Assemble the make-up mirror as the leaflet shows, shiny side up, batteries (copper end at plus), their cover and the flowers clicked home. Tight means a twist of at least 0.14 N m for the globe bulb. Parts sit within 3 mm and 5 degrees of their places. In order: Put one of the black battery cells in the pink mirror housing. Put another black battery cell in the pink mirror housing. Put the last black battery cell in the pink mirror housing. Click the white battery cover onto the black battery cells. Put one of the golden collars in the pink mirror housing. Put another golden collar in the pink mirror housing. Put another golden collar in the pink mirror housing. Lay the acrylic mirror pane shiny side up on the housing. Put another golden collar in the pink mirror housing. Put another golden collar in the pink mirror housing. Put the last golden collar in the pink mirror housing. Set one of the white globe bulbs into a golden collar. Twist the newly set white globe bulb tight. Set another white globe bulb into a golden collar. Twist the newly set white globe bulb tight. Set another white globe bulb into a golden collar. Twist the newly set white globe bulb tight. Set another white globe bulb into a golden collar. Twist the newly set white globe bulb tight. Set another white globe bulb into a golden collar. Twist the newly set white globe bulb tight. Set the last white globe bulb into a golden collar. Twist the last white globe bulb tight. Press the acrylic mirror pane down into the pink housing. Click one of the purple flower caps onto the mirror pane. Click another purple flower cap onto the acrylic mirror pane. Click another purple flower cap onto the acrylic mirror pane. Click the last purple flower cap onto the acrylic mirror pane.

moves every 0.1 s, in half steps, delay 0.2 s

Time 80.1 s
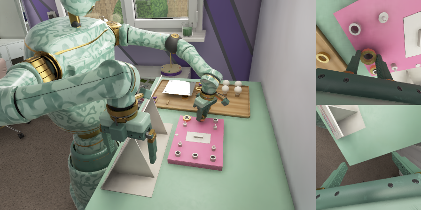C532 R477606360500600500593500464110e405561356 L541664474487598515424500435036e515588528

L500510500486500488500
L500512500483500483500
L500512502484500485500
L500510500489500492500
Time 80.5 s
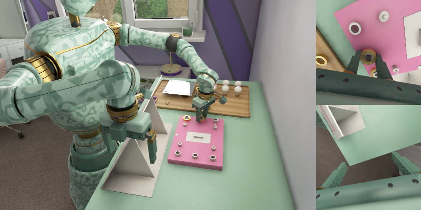C532 R477606360500600500593500464110e404561356 L540665475493599509424500435036e515589533

L500506500494500497500
hold
hold
L500502502500500500511
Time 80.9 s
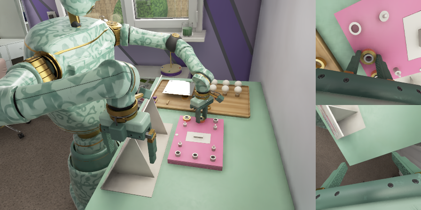C532 R477606360500600500593500464110e404561356 L540667475500600500424500435036e516591540

L500496502
L500480502
L501458504
L507446519
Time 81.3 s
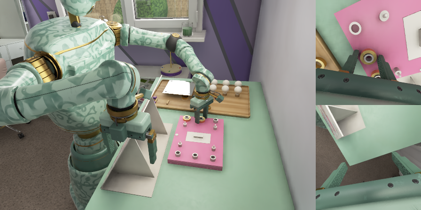C532 R477606360500600500593500464110e404561356 L540667475500600500424500435047e516591540

L514444539500500500505
L524458565
L531474582
L536488591
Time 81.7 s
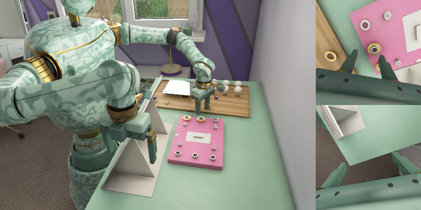C532 R477606360500600500593500464110e404561356 L542657479500600500424500435052e517585545

L536500591
L534514587
L530526578
L519534554
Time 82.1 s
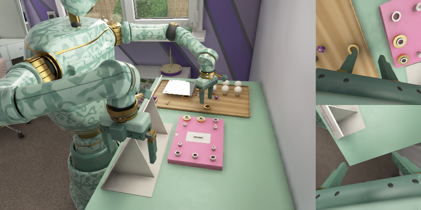C532 R477606360500600500593500464110e404561356 L550654499500600500424500435052e515582559

L510532528
L503520509500500498500
hold
hold
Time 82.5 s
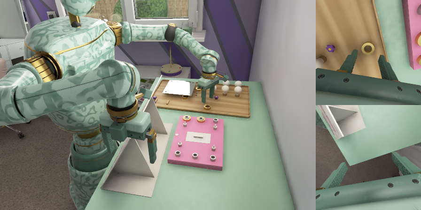C532 R477606360500600500593500464110e404561356 L554661509499600500424499435052e513585565

hold
L500500500
L500502500
L500514500
L500530498
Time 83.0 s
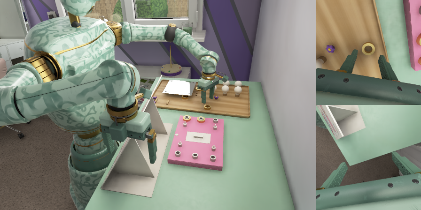C532 R477606360500600500593500464110e404561356 L554662509500600500424500435052e513585565

L500540498
L502540500
L500532500
L500522500
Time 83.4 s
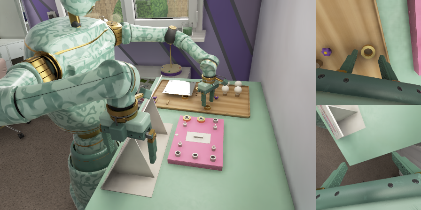C532 R477606360500600500593500464110e404561356 L554667508500600500424500435052e513588564

L498512500
hold
L500498502
L500498502500500500460
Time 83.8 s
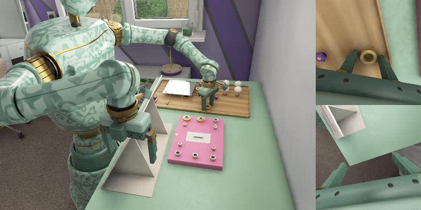C532 R477606360500600500593500464110e404561356 L554672508500600500424500435052e513591562

L500498500500500500460
L500498500500500500460
L500498500500500500490
L500498502500500500490
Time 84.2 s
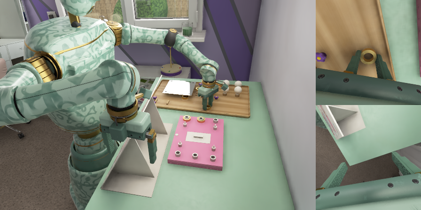C532 R477606360500600500593500464110e404561356 L554672508500600500424500435036e513591562

L500498502500500500490
hold
L498500500
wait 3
L500476500
L500452498500502500500
L498428486500512500500
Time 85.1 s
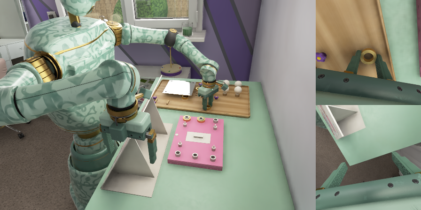C532 R477606360500600500593500464110e404561356 L554672508500600500424500435036e513591563

L499418467500524500500
L502430441500532500500
L503452419500536500500
L504476403500540500500
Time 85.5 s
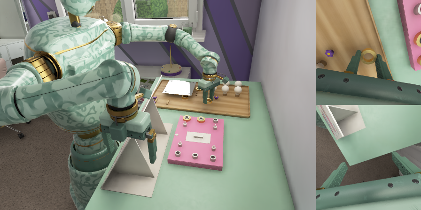C532 R477606360500600500593500464110e404561356 L554662506500600500420500440036e514584563

L507492394500540500500
L505508395500538498500
L504518403498532498500
L503528432498520498500
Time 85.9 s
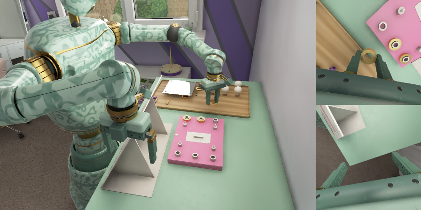C532 R477606360500600500593500464110e405561356 L556653489499600500407499464036e517581545

L503532460
L502524486
hold
L500500502500500500500
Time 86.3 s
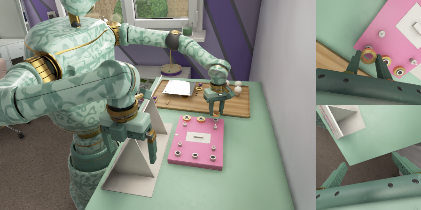C532 R477606360500600500593500464110e405561356 L557657471500600500402500482036e515585528

hold
hold
L500512500516500503500
L500522498530500505500
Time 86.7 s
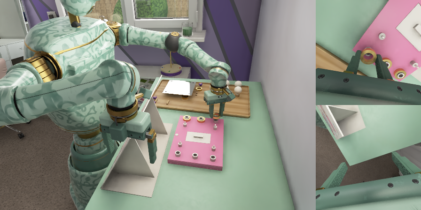C532 R477606360500600500593500464110e404561356 L557659470500600500402500482036e515586527

L499522496528500505500
L496514499518500503500
L497506506510500502500
L499502506502502500500
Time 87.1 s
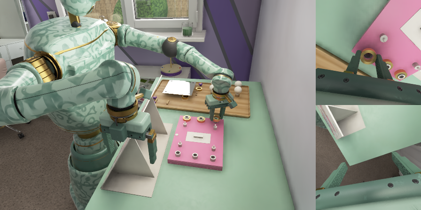C532 R477606360500600500593500464110e404561356 L557663470497599515402500482036e510589512

L499506504494502499500
L500506502488500498500
L500508502481498495500
L500510500477500494500
